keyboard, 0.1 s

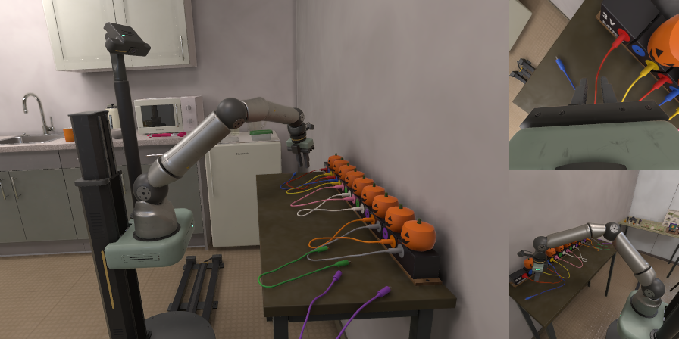R 202 344 1321, 20 96 21, 73 0 -68, 25. Base. Camera 418, -1 26 97, 100 5 0

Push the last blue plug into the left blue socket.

> a9 f1 w17 k1 q5
